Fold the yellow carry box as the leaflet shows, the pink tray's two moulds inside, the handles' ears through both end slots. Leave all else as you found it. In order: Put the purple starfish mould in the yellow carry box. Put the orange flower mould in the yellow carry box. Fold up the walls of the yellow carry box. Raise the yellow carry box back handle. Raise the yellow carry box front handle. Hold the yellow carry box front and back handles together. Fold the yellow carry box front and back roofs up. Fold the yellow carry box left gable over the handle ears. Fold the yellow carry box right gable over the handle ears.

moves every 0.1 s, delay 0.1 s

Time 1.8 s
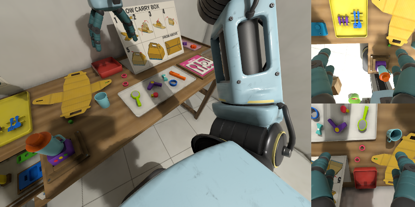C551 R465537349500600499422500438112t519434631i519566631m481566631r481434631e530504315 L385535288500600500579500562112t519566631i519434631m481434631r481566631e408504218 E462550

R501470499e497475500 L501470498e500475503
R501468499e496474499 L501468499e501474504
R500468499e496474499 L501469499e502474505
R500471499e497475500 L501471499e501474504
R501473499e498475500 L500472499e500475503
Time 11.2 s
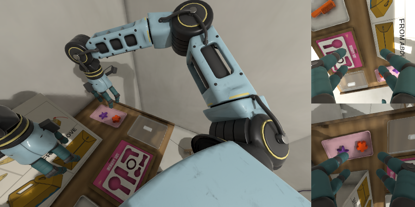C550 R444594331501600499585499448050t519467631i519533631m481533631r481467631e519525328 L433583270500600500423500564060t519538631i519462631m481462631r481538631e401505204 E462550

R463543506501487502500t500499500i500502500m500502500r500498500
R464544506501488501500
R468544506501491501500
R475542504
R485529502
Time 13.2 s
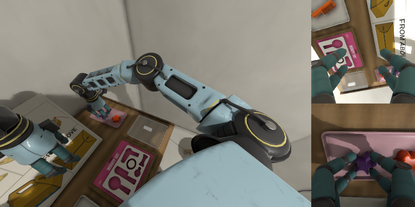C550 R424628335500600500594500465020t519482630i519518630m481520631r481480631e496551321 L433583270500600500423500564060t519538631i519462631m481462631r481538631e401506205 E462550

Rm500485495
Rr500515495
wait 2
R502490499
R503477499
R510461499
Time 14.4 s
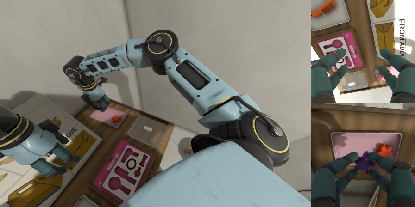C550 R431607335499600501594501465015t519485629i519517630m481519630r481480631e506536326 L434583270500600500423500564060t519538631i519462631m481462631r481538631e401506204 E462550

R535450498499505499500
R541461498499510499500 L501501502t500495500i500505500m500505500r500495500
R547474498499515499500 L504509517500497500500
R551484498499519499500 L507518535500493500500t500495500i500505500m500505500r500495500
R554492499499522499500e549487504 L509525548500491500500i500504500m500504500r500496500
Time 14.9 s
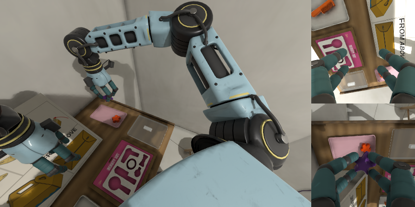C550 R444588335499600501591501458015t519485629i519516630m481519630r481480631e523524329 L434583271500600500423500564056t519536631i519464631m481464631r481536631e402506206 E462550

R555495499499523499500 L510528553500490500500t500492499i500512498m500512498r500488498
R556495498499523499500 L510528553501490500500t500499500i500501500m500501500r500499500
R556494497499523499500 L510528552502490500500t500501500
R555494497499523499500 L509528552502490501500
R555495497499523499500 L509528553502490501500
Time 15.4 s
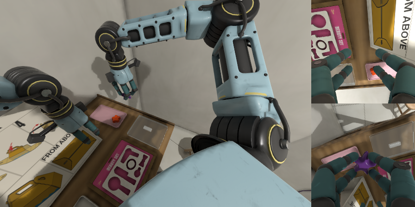C550 R469584334499600501571501430015t519485629i519516630m481519630r481480631e546520330 L437595293500600499414501552044t519530631i519470631m481470631r481530631e408510229 E462550

R554496497499523499500 L509528553502490500500
R555496497499523498500e551520494 L509528553502490500500
R554495497500523498500e551525492 L509529552502490500500
R551495497500521498500 L508530551502490500500
R536497497500515499500 L507534543502492500500e521551533
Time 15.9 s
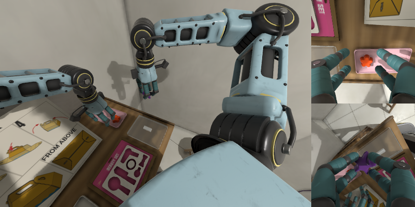C551 R492583333499600500543501410015t519485629i519516630m481519630r481480631e569526327 L441607316500600499408501538047t519532631i519468631m481468631r481532631e418523249 E462550

L505537532e515551525
L503528518e507538514
R500499498 L500516507
hold
R501499498499500499500 L500500499501500501500
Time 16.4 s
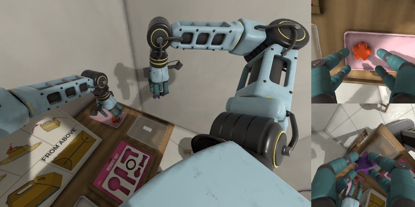C551 R501582333499600501531501405015t519485629i519516630m481519630r481480631e577532325 L443619329501600499405501532047t519532631i519468631m481468631r481532631e424540259 E462550

hold
hold
hold
hold
R500499498501500500500
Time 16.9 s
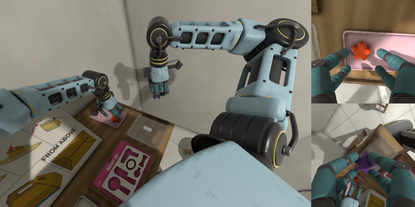C551 R501582333500600499531499405015t519485629i519516630m481519630r481480631e577532325 L442620330500600500405500532047t519532631i519468631m481468631r481532631e424540259 E462550

L499499498
R499499498
hold
hold
hold
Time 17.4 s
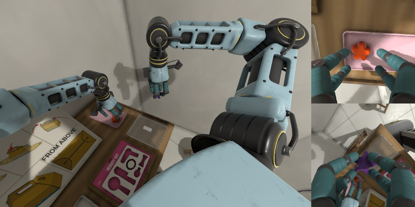C551 R501582333500600500531500405015t519485629i519516630m481519630r481480631e577531325 L442620330500600500405500532047t519532631i519468631m481468631r481532631e423540259 E462550

hold
L500500498500507500500
L500500498500515500500
L500500498500521500500
L500499498500523500500
L500499498500523500500
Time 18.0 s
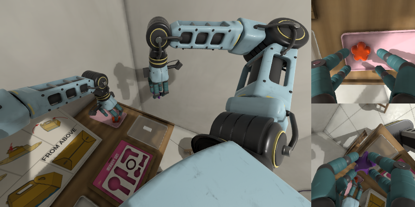C551 R501582333500600500531500405015t519485629i519516630m481519630r481480631e577531325 L442620330500600500410500545047t519532631i519468631m481468631r481532631e423541259 E462550

L501499498500523500500
L501499498500523500500
L501499498500524500500
L500500498501524500500
L500500498501523500500
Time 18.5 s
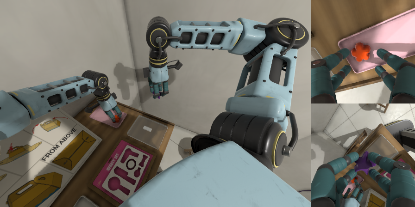C551 R501582333500600500531500405015t519485629i519516630m481519630r481480631e577531325 L443620329500600500431500573047t519532631i519468631m481468631r481532631e422542259 E462550

L500500498500523500500
L501499498500523500500
L501499498500523500500
L500499498500523500500
L500499498500523500500
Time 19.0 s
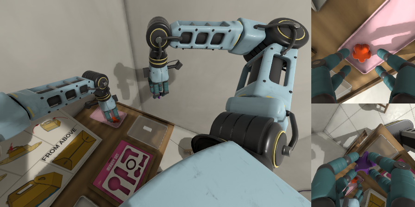C551 R501582333500600500531500405015t519485629i519516630m481519630r481480631e577531325 L443620329500600500460500592047t519532631i519468631m481468631r481532631e421543259 E462550

L500499498500523500500
L501500497500523499500
L500500497500523500500
L500500498500523500500
L500499498501523500500
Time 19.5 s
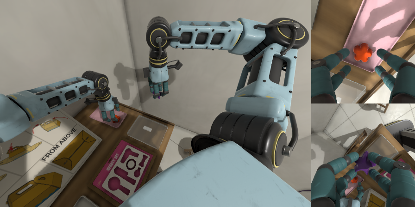C551 R501582333500600500531500405015t519485629i519516630m481519630r481480631e577531325 L443620329500600500494500600047t519532631i519468631m481468631r481532631e420544258 E462550

L501499498501523500500
L501499498500523500500
L500499498500523500500
L500499498500522500500
L500499499500515500500
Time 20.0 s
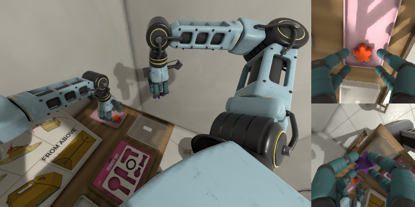C551 R501582333500600500531500405015t519485629i519516630m481519630r481480631e577531325 L443620329500600500529500596047t519532631i519468631m481468631r481532631e420545258 E462550

L500500499500508500500
hold
L500500498
L500499498
hold
L499503499
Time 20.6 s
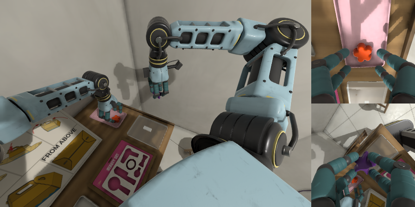C551 R501582333500600500531500405015t519485629i519516630m481519630r481480631e577531325 L443620329500600500542500591047t519532631i519468631m481468631r481532631e420545258 E462550

L498511499
L498518499t500488500i500512500m500512500r500488500
L499521499
L500518498t500488500i500513500m500513500r500487500
Lt500497500i500505499m500505499r500495499
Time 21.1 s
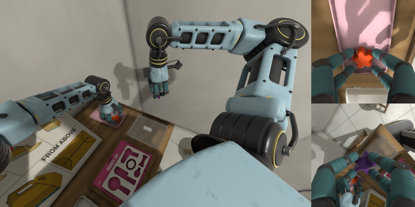C551 R501582333500600500531500405015t519485629i519516630m481519630r481480631e577531325 L443626329500600500542500591028t519522631i519477631m481477631r481523631e420548259 E462550

Lt500494498i500510497m500510497r500490497
Lt500491496i500515494m500516494r500485494
Lt500490496i500515494m500517494r500483494
hold
hold
Lt499494498
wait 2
L500489499
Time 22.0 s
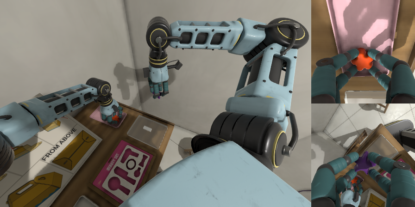C550 R501582333500600500531500405015t519485629i519516630m481519630r481480631e576531325 L443627329500600500542500591014t519516629i519485629m481482631r481519631e420549259 E462550

L500475498
L501455495t500496499i500508497m500512495r500487495e495472493
L502442491i500504500m500507498r500492498
L503434488t500498501i500502501m500503500r500497500
L503434487t500503503i500495504m500496504r500504504
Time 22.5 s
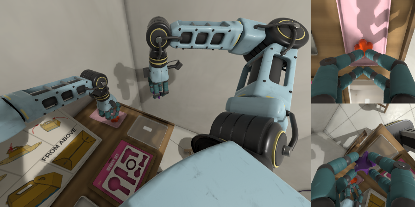C551 R501582333500600500531500405015t519485629i519516630m481519630r481480631e577531325 L443615328500600500541500591001t519511628i519494626m481493627r481507627e418541257 E462550

L503452489t500502503i500497504m500497504r500503504
R500499499 Lt500500502i500498503m500498503r500501503
L500492497t500497501i500501502m500502502r500498502
Lt500496500i500504500m500504500r500496500
Lt500495500i500504500m500505500r500495500
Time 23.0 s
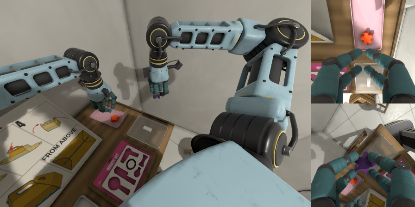C550 R501582333500600500531500405015t519485629i519516630m481519630r481480631e577531325 L444598325500600500541500591004t519511631i519491631m481491631r481509631e417532253 E462550

Lt500499500i500499500m500499500r500501500
L499503499500495500500t500515500i500483500m500484500r500516500
L499508500500488500500t500521500i500475500m500475500r500525500
L498513501500482500500t500521500
L498515502501479500500r500513499
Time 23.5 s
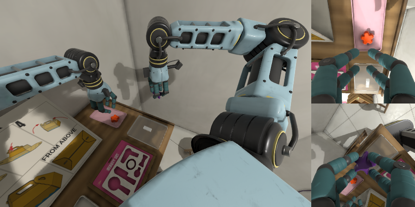C550 R501582333500600500531500405015t519485629i519516630m481519630r481480631e577531325 L444599325500600500537500593023t519520631i519481631m481481632r481519632e417533254 E462550

L497515502501478500500
L498515502501478500500
L497515502500478500500
L498515502500478500500
L498515503500478500500
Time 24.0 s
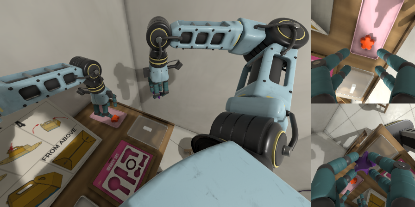C551 R501582333500600500531500405015t519485629i519516630m481519630r481480631e577531325 L443606326500600500505500600047t519532631i519468631m481468631r481532631e418535255 E462550

L498515502500478500500
L497515502500478500500
L498515502501478500500
L498515502501478500500
L498515502500478500500
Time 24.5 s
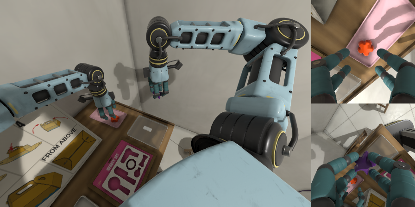C551 R501582333500600500531500405015t519485629i519516630m481519630r481480631e577531325 L442612328500600500472500596048t519532631i519468631m481468631r481532631e419539257 E462550

L497515502500478500500
L498515502500479500500
L498511501501484500500
hold
L499501499
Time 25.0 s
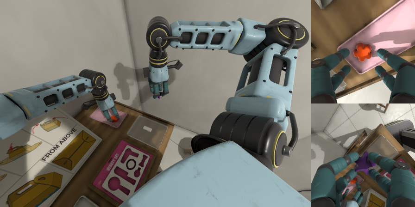C551 R501582333500600500531500405015t519485629i519516630m481519630r481480631e577531325 L441619329500600500444501583048t519532631i519468631m481468631r481532631e421542258 E462550

L500500499500499500500
hold
hold
hold
L500499498500492500500
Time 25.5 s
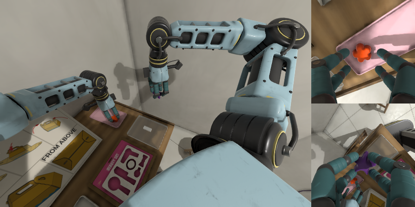C551 R501582333500600500531500405015t519485629i519516630m481519630r481480631e577531325 L441620329500600500441500581048t519532631i519468631m481468631r481532631e421543258 E462550

L499499498500485500500
L499499498500479501500
L500499498501477501500
L500499498501477500500
L500499497500477500500
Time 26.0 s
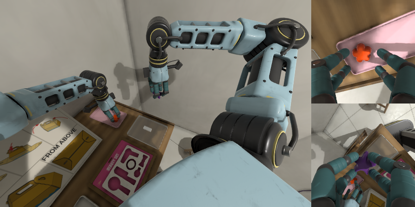C551 R501582333500600500531500405015t519485629i519516630m481519630r481480631e577531325 L441619329500600500426500567048t519532631i519468631m481468631r481532631e421542258 E462550

L500500497500477500500
L500500497500477500500
L500499498500477500500
L500499498500478500500e504496500
L500499499500484500500
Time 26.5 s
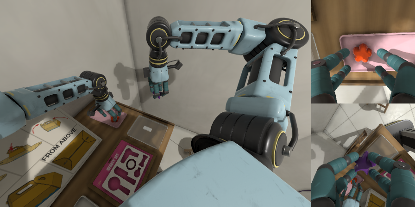C551 R501582333500600500531500405015t519485629i519516630m481519630r481480631e577531325 L441620329500600500409500541048t519532631i519468631m481468631r481532631e422541258 E462550

hold
hold
hold
hold
L501508497
L501516497t500494500i500506500m500507500r500494500e497515501
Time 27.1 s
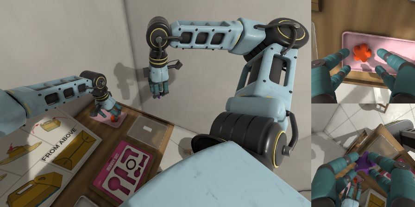C551 R501582333500600500531500405015t519485629i519516630m481519630r481480631e577531325 L441619329500600500403500524048t519532631i519468631m481468631r481532631e423540258 E462550

L501521497t500488500i500512500m500513500r500488500
L500520499t500488500i500512500r500488500
L500514499t500495500i500505500m500505499r500495500
Lt500495499i500507499m500508498r500494499
L500501498501500500500t500496500i500504500m500504500r500496500
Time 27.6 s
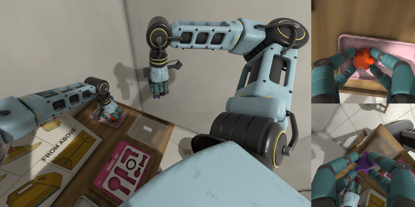C551 R501582333500600500531500405015t519485629i519516630m481519630r481480631e577531325 L441627329500600499403500525025t519521631i519479631m481479631r481521631e422545259 E462550

L500500498t500496499i500506499m500506499r500495499
Lt500493497i500511496m500511496r500489496
Lt500489496i500516494m500517494r500484494
Lt500490496m500516494
hold
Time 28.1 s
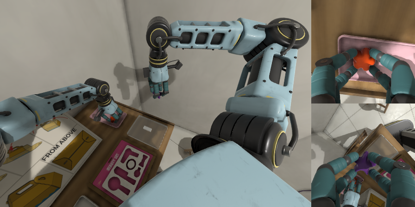C550 R501582333500600500531500405015t519485629i519516630m481519630r481480631e577531325 L441627329500600500403500525019t519518630i519482630m481482631r481519630e422545259 E462550

Li500513495
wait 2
L500488499
L500474498
L501456495
L503444491t500495499i500508497m500508497r500492497
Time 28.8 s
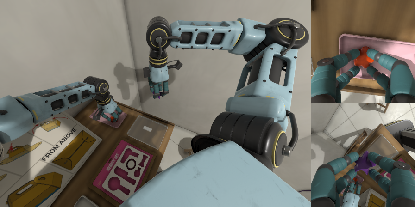C551 R501582333500600500531500405015t519485629i519516630m481519630r481480631e577531325 L441626329500600500403500525011t519514629i519487629m481486629r481515629e421543259 E462550

L504436488i500505499m500505499r500494499
L504443489t500503504i500495505m500496505r500504505
L502464492t500503504i500495505r500504504
Lt500501503i500497504m500498503r500501503
Lt500497501i500501502m500503501r500498501
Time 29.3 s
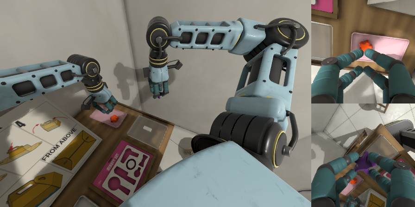C550 R501582333500600500531500405015t519485629i519516630m481519630r481480631e577531325 L443602326499600501403499524003t519511630i519492629m481491630r481509630e419530254 E462550

Lt500495500i500504500m500505500r500496500
Lt500494500i500505500r500495500
L500501498500501500500t500498500i500501500m500501500r500499500
L499506499500503500500t500506500i500493500m500493500r500506500
L498512500500506500500t500517500i500483500m500483500r500516500
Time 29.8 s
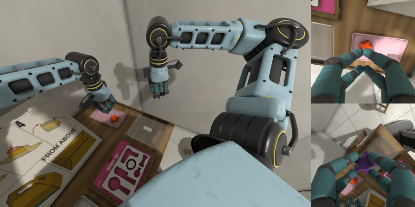C551 R501582333500600500531500405015t519485629i519516630m481519630r481480631e577531325 L442601325500600500403500525000t519507632i519493632m481493632r481507631e419530254 E462550

L498517501500508500500t500519500i500479500m500478500r500521500
L498518501500509500500t500516499
L498518500501509500500i500490499m500490499
L498517500501509500500i500496499
L497517500500509500500
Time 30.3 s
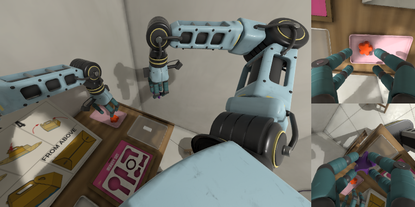C551 R501582333500600500531500405015t519485629i519516630m481519630r481480631e577531325 L442608326500600500406500535039t519528631i519472632m481472632r481528632e419534255 E462550

L498517501500508500500
L498518501500508500500
L498518500500508500500
L498518500500509500500
L498516500501508500500
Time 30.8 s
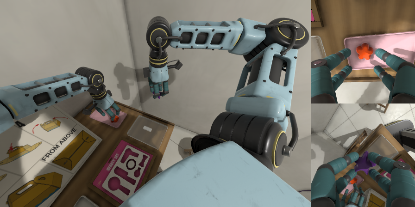C551 R501582333500600500531500405015t519485629i519516630m481519630r481480631e577531325 L441615327500600500412500547042t519529631i519471631m481470631r481529631e419539256 E462550

hold
hold
L500501498500501500500
L500500498
hold
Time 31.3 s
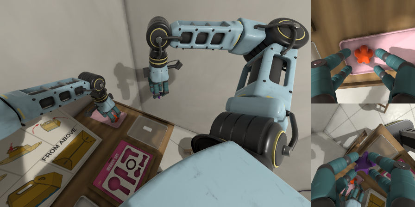C551 R501582333500600500531500405015t519485629i519516630m481519630r481480631e577531325 L440620327500600500415500553042t519529631i519471631m481470631r481529631e419541257 E462550

hold
L500501499
L500503499
L499505499
L499506499
L499506499
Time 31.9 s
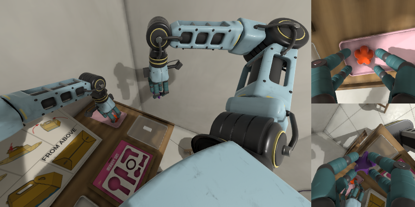C551 R501582333500600500531500405015t519485629i519516630m481519630r481480631e577531325 L440621327500600500415500553042t519529631i519471631m481470631r481529631e419542257 E462550

L500507499
L500507499
L500507499
L500506499
L500506499500499500500
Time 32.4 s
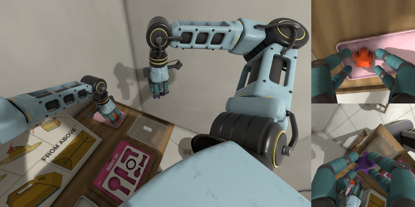C551 R501582333500600500531500405015t519485629i519516630m481519630r481480631e577531325 L440624327500600500415500553042t519529631i519471631m481470631r481529631e419544258 E462550

L500505499
L500504499
L500504499
L500504499
L500504499
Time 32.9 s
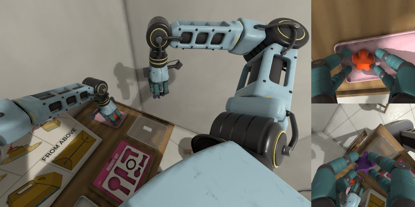C551 R501582333500600500531500405015t519485629i519516630m481519630r481480631e577531325 L440626328500600500415500553042t519529631i519471631m481470631r481529631e420546258 E462550

L500504498
L500504498
L500503498
L500499498
hold
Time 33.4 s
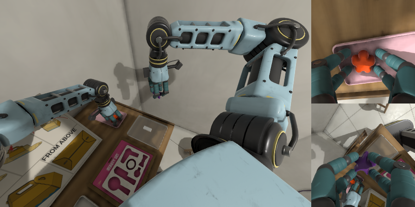C550 R501582333500600500531500405015t519485629i519516630m481519630r481480631e577531325 L440628328500600500415500553042t519529631i519471631m481470631r481529631e420547259 E462550

L499499499
hold
hold
hold
L500500498t500496500i500504500m500504500r500495500
L500501498501501500500i500505500m500505500
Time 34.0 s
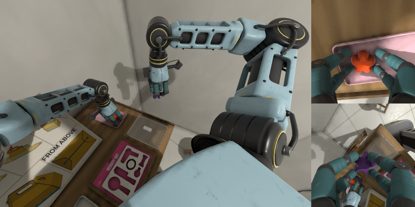C551 R501582333500600500531500405015t519485629i519516630m481519630r481480631e577531325 L440628328500600500415500553042t519529631i519471631m481470631r481529631e420547258 E462550

Lt500496500r500495500
Lt500496500i500505500m500505500r500494500
Lt500496500i500505500m500505500
Lt500496500r500494500
Lt500496500i500505500m500499500r500499499
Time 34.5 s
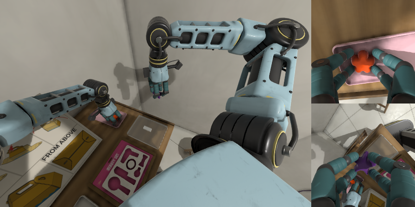C550 R501582333500600500531500405015t519485629i519516630m481519630r481480631e577531325 L440628328500600501415500553032t519524631i519476631m481476631r481524631e419546258 E462550

Lt500496500i500505500m500499500
Lt500496500i500505500
Lt500496500i500504500
Lt500496500i500505500r500500501
Lt500496500r500501500
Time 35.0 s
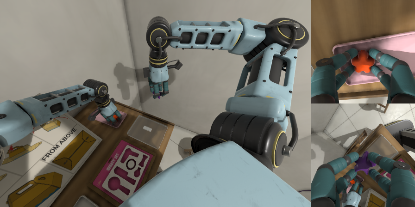C550 R501582333500600500531500405015t519485629i519516630m481519630r481480631e576531325 L440628328500600500415500553018t519517631i519483631m481476631r481524631e419546258 E462550

Lt500496500i500504500
Lt500496500i500504500
Lt500496500i500505500
Lt500501500
Lt500498499i500503499m500506499r500496499
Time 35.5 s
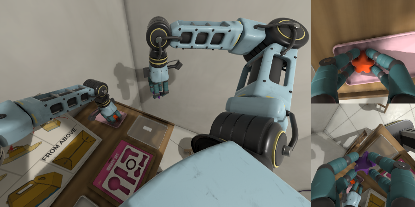C550 R501582333500600500531500405015t519485629i519516630m481519630r481480631e576531325 L440628328500600500415500553008t519512631i519487631m481476631r481525631e419546258 E462550

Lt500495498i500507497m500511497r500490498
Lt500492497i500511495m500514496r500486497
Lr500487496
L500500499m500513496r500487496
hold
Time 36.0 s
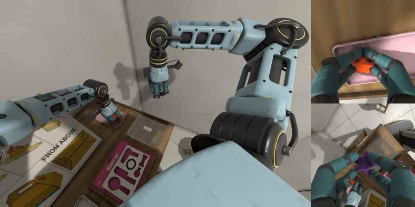C550 R501582333500600500531500405015t519485629i519516630m481519630r481480631e577531325 L440628328500600500415500553000t519508630i519492630m481478631r481523631e419546258 E462550

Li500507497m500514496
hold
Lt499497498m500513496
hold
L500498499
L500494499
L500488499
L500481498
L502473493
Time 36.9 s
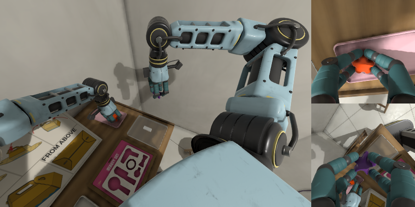C551 R501582333500600500531500405015t519485629i519516630m481519630r481480631e577531325 L440626328500600501415500553001t519509629i519492629m481478631r481523631e419546258 E462550

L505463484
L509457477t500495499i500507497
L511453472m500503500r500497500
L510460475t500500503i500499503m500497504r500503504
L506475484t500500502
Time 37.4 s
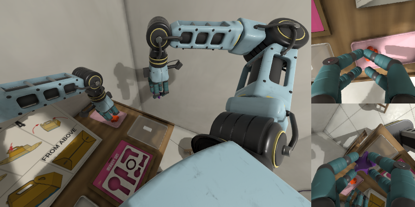C551 R501582333500600500531500405015t519485629i519516630m481519630r481480631e577531325 L443611322500600501415499553000t518507629i519494629m481490627r481511627e415534253 E462550

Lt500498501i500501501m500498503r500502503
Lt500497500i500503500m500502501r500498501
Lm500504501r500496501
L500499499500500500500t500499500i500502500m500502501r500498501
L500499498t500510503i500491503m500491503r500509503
